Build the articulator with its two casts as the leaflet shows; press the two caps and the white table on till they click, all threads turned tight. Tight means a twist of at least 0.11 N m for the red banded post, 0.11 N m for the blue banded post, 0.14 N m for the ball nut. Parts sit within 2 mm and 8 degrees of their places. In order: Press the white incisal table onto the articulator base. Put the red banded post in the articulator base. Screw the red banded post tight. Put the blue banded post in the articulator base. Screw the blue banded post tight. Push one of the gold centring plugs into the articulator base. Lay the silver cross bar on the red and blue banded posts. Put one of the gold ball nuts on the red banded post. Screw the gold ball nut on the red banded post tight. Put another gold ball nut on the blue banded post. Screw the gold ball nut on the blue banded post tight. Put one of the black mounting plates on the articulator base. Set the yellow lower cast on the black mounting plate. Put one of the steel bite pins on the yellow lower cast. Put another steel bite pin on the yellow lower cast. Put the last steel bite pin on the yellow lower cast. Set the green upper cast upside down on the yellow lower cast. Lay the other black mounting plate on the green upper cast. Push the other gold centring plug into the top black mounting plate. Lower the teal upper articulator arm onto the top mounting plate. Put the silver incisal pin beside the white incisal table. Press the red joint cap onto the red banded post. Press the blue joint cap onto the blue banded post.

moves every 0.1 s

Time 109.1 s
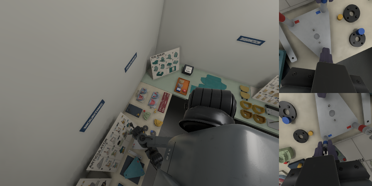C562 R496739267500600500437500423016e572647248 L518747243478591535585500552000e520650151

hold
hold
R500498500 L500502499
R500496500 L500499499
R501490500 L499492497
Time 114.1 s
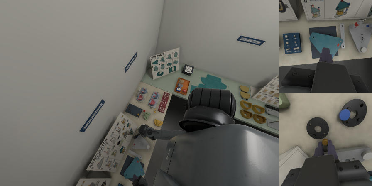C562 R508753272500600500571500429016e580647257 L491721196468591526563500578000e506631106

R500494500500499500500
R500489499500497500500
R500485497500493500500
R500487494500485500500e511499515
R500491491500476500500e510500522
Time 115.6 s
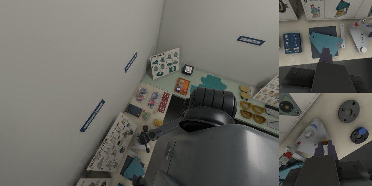C562 R507745256499600500581500559016e581648287 L491722196468591526563500578000e506631106

R499500488500467500500e486502517
R499499486500467500500e485502515
R500499487500468500500e484501514
R500500489500470499500e484501511
R500503491499476499500
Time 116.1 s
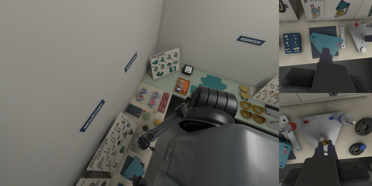C562 R507745249499600501530499595016e572649296 L491722196468591526563500578000e506631106

R499505493499485500500
R499505496500493500500
R500503499500498500500
R500501500
R501501500500500500500
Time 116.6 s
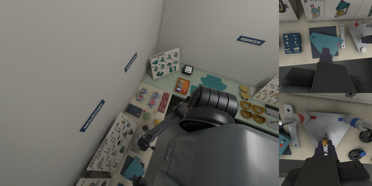C562 R507747247500600500516500599016e570649296 L491722196468591526563500578000e506631106

hold
hold
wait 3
R500501501
R501503501
R501504500
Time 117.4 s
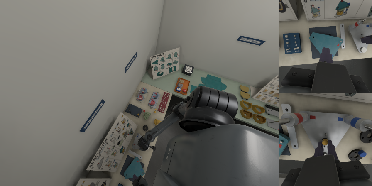C562 R507748247500600500516500599016e569649296 L491722196468591526563500578000e506631106

R500505500
R499505500500500501500
R500504500
R501503500
R500503500
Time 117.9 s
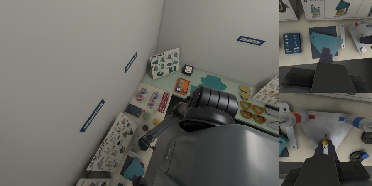C562 R507750247499600500516500599016e568649296 L491722196468591526563500578000e506631106

hold
hold
hold
R500500500500500500511
hold
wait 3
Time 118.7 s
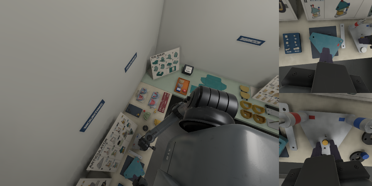C562 R507751247499600500516500599027e568649296 L491722196468591526563500578000e506631106

hold
R500499500 L500499500
R500496500 L500497500
R501490502 L499498504500499500529
R502482505501500501500 L498500511499498499500
R507478512501500503500 L497507520498496497500
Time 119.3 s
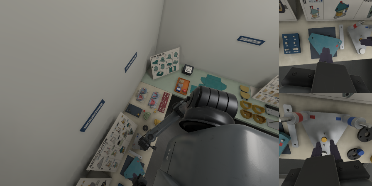C562 R507744249497600501517500599027e570648299 L489721200468592525562500579000e505632108

R513477521501500505500 L496516527497494495500
R518478530501500508500 L496523532497493494500
R521479535501499509500 L495526535497492494500
R522480537502499510500e514466549 L494527535496492494500
R522480538502500510500 L494527535496493494500
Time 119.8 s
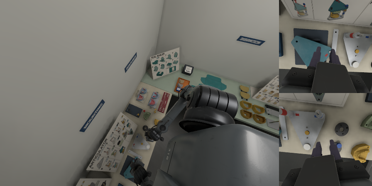C562 R517732267482598503516500599027e579635321 L486735218476596514550500587029e510645129

R522479538501500510500 L495526532497493494500
R523479537501500510500 L497523526497494495500
R523480537502500510500 L498516518498496497500
R522481536502500510500 L498509509499498498500
R519486531502500509500 L499504503
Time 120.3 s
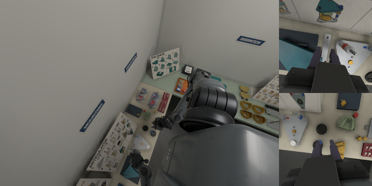C562 R531721287464593505515500599027e590614337 L486745228481598508542500591029e514651146

R514494524501499507500 L500502501
R509500515501500505500
R504503507
R501504501
hold
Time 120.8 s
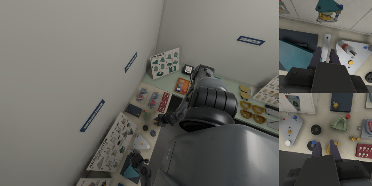C562 R534722293458591506515500599027e592608339 L486745228481598509542500591029e514651147

hold
hold
L500502500
L500505500
L500511501
L500515501
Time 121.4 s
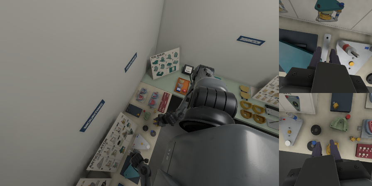C562 R534722293458591507515500599027e592608339 L486747228481598509542500591029e514651148

L500515501
L501514500
L501509500
L500504500
L499502500
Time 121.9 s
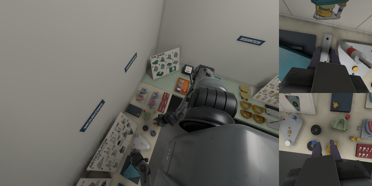C562 R534722293458591507515500599027e592608339 L486753228481598509542500591029e514651151

hold
hold
L501500500500500500471
hold
hold
hold
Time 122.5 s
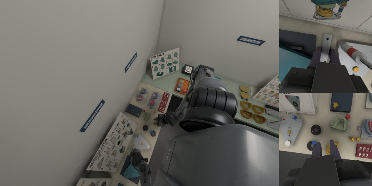C562 R534722293458591507515500599027e592608339 L486754228481598509542500591025e514651151

hold
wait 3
L501500501
L502499502
L503499503
L502498504
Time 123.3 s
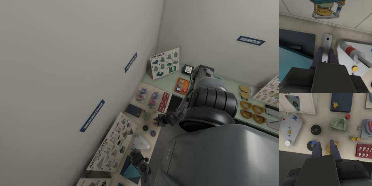C562 R534722293458591507515500599027e592608339 L487754229481598509542500591021e515651152

L501492503
L501484501
L501473500e495499486
L500462500e490499484
R500500500 L499454500
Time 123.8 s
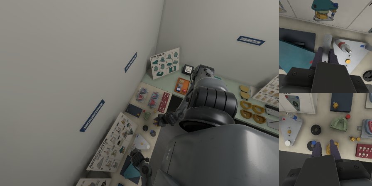C562 R533721293458591507516500599027e591608339 L486741231481598509543500590021e511651147

L500452502500502500500
L501460505499508500500
L501471510499515500500
L501484516500523500500
L502494520500530500500
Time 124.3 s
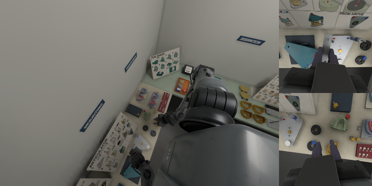C562 R534722293458591506515500599027e592608339 L488723234484598513561500579021e502651143

L503498522500534500500
L504499523500535500500
L504500522501535500500
L504500522501535499500
L504499522500535499500
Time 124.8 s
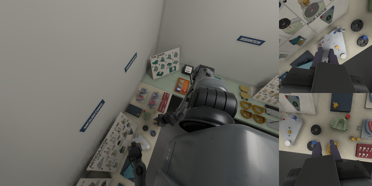C562 R534722292458591507515500599027e592608339 L490722246495598520597500524021e505652148

L504500521500534500500
L504501520500533500500
L504502518500531499500
L503505514500523499500
L502507509500515500500
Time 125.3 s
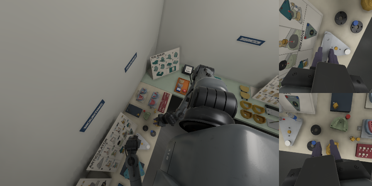C562 R534721293458591507515500599027e592608339 L492724257508598519594499466021e507653160

L501506504
L500504501500502500500
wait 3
L500500500
hold
hold
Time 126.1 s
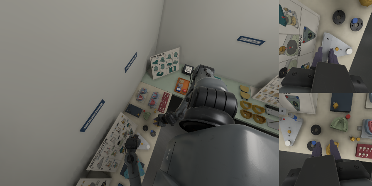C562 R534722293458591507515500599027e592608339 L492726258509598519591500460021e506653161

hold
L500501501
L500502501
L500503501
L500504501
L500505500
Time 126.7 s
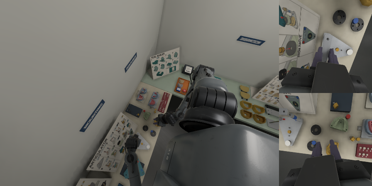C562 R534722293458591507515500599027e592608339 L492727258509598519591500460021e506653162

L500505500
L500506500
L500506500
L500507500
L500507500
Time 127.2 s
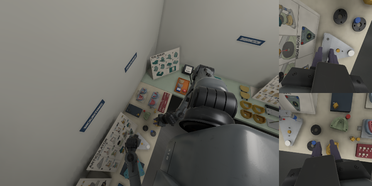C562 R534722293458591507515500599027e592608339 L492731258509598519591500460021e505653163

L500505500
L500503500
L500502500
L500501500
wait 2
L500501500500500500511
hold
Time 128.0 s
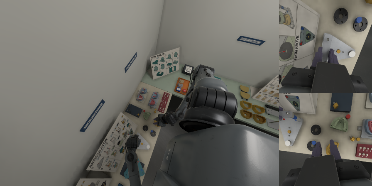C562 R534722293458591507515500599027e592608339 L492732258509598519591500460021e505653163

hold
hold
hold
hold
R500499500 L500498500
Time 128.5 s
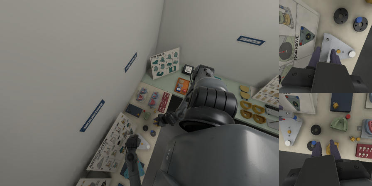C562 R534721293458591507515500599027e592608339 L492733258509598519591500460032e504653163

R500497501500499500500 L500495500
R502498505501497497503 L500490497500499500500
R504500510503495493500 L500484493501496500500
R506507518505491488500 L500482484502490500500
R509517526507487482500 L500486471503482501500
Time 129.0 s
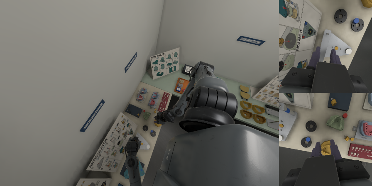C562 R536723299471595508504493600030e590605342 L492725253506597522596501470032e507653157

R511523533509484479500 L500490460504476501500
R512526535510483477500 L500493453505472501500
R513526537511482476500 L500494451505470502500
R512525537510482476500e477523496 L499495450505469502500e504479449
R511523535509484478500 L499495450506470502500
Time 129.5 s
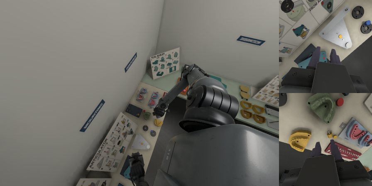C562 R542737319507597523465480592030e581612343 L492721227489595530597503526032e509645128

R510521530508487481500 L500495450506470502500
R507517520506491486500 L499495449505470502500
R503509510503495492500 L499495449505470502500
R502504504 L499498455505474501500
R501502501501499499500 L499504465503479501500
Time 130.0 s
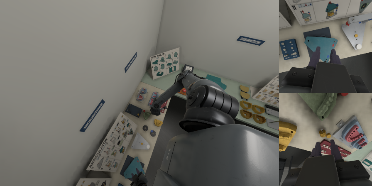C562 R544743327521593532451481585030e573620339 L490719201471591528570500571032e516630109

R500501501 L499507478502486501500
L500507490501494501500
L500505496500498500500
hold
L501500500500500500500
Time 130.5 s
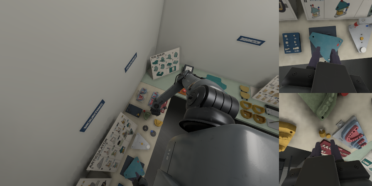C562 R545743327520592533451481585030e574621339 L492722196467591526563500578032e520628106

hold
hold
R500503500
R500506500
R499510500
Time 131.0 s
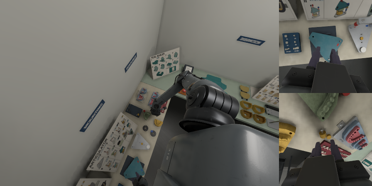C562 R545745327520592533451481585030e574621338 L492721196467591527563500578032e520628107

R499514501500499500500
R499515500
R500513500
R500509500
R500505500
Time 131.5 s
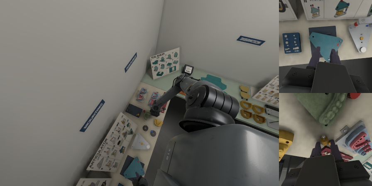C562 R545752327520592533450481584030e571625336 L492721196467591526563500578032e520628107

hold
hold
R500500500500500500470
hold
hold
hold
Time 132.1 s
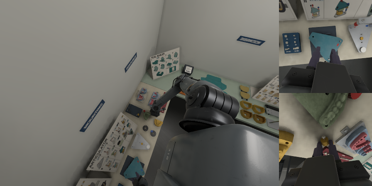C562 R545752327520592533450481584021e571626335 L492721196467591527563500578032e520628107

hold
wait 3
R500497500 L500499501500501500500
R500493499 L499496503501502500503
R498488496498499500500 L499493508503507498500
R495484490496499501500 L499492513505513496500
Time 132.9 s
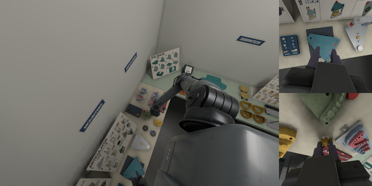C562 R543748326520593531450483585020e571624337 L490719199472590532569496572035e516627106

R488483478492498503500 L498491520508520494500
R483485466487496504500 L499492526510526492500
R478487459484495505500 L500492527510528491500
R477488456483495505500e495499503 L501492526511529491500
R476488454483495505500 L502492525511530490500
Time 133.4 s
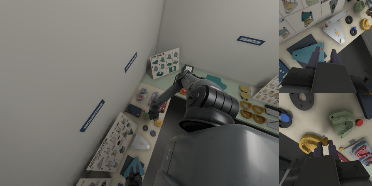C562 R533740305510599507443500582020e572621339 L490715213506584554593475528035e494627103

R476487453482495505500 L500492524510529490500
R477487454482495505500 L501492524510529490500
R477487454482495505500 L502492524511529490500
R476487453482494505500 L500492521510527491500
R476487453482495505500 L500492518508523492500
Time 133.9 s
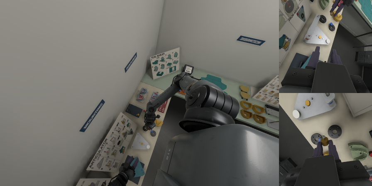C562 R521733278502596473434521572020e570624337 L492710225548569555588460474035e476635117

R477486454483495505500 L500494512506516495500
R478486455483495505500 L500497506503509497500
R478486453482495505500 L501499502501504498500
R478485454482495506500e485512491
R478484454482495506500
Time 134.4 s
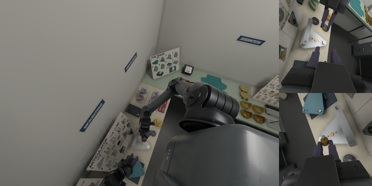C562 R508725252497582443425536555020e563630332 L492709227557564551582457462035e470638125

R478485455483495505500
R479486458484495505500
R482487464486495504500
R489491476490497503500
R493495487495499502500
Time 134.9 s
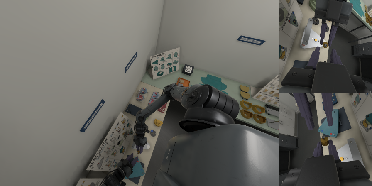C562 R499718234497565424418542539020e555637325 L492709227557564551582457462035e470638125

R498498495498500501500
R499499498499500500500
hold
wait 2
L501501501
L503503503
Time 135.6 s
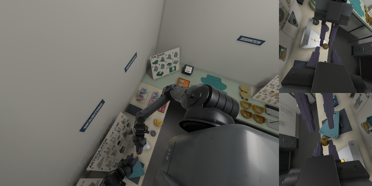C562 R499718233497564423418542539020e555638324 L492709228557564551582457462035e470638125

L506507506
L509509507501500499500
L509509507
L507508506
L504505504
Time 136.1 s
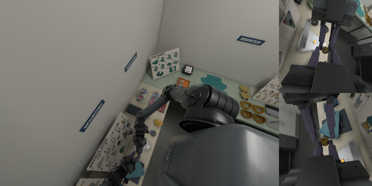C562 R499718233497564423418542539020e555638324 L496714231558563552582457461035e472641129

L502502502
L501501501
hold
hold
L500500500500500500465
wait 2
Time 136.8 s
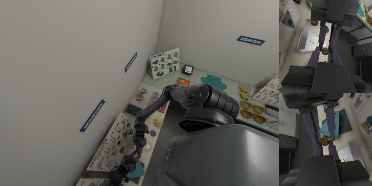C562 R499718233497564423418542539020e555638324 L497714232558563552582457461035e472641130

hold
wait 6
R499500500500500500511
hold
hold
hold
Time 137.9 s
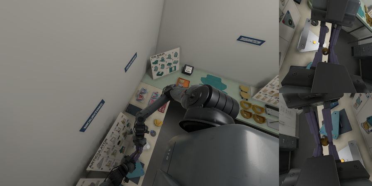C562 R499718233497564423418542539020e554638324 L497714232558563552582457462021e472641130

hold
hold
R501499501
R501498504
R502496508
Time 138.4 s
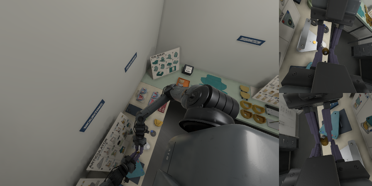C562 R499717233497564423418542539031e555637325 L497714232558563552582457461021e472641130

R503494513501501500500
R506498514504506500468 L499500500499499501500
R511507511508512500500 L499501501498496501500
R514518506512518499500 L498503504496490503500
R515526502516523499500 L495504507492483505500
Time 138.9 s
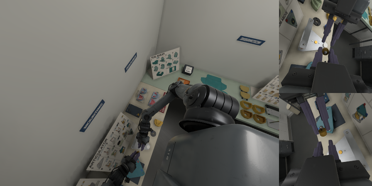C562 R503720240485573433426537557013e566634327 L496715233552566554585458469021e475641128

R517529500518526500500 L492505509489477507500
R520530501519527500500 L490506510488473508500
R520530502519527499500 L490507510487471509500
R520531502518527499500 L489506510486470510500
R518528502516522500500e513514460 L489505509487471509500
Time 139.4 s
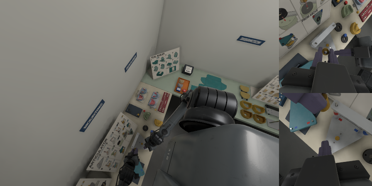C562 R511736241463589475466512593000e583639311 L489718239514584552593470524021e488644126

R514524502512515500500 L490505507487472508500e520508513
R506519502507510500500 L490505507487473509500e497509522
R503514500503505500500 L491505507487473509500e476510534
R501510500 L492506505489476508500e472510541
R500507501501500500500 L494507503492483506500e480508536
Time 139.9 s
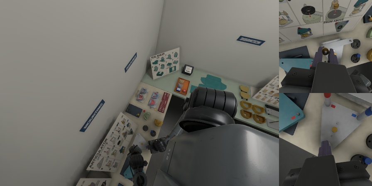C562 R517746241460591492481501598000e585643300 L486722242479593529570494571021e487649140

R499504500 L497507501494489504500
R499503499 L498505500
L499503501
L500502499500500500500
hold
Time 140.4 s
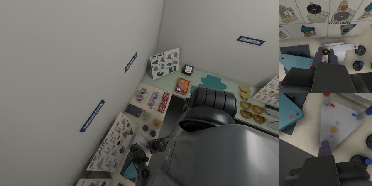C562 R517747241460591492481500598000e585643300 L485724242474594521563500578021e485650147

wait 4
L499500500
L499502500
L500503499
L500504499
L499505499
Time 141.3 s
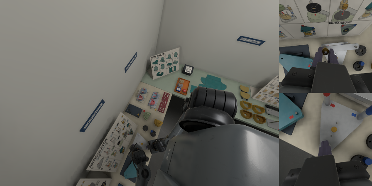C562 R517747241460592492481500598000e585643300 L485725242474594522563500578021e485650146

L500506500
L500505500
L500503500
L500502499
hold
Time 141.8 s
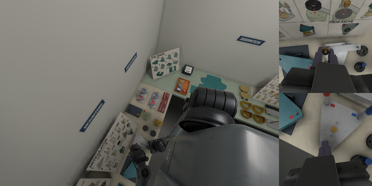C562 R517747241460592492481500598000e585643300 L485728242473594522563500578021e487651147

hold
L499501500500500500510
hold
hold
hold
hold
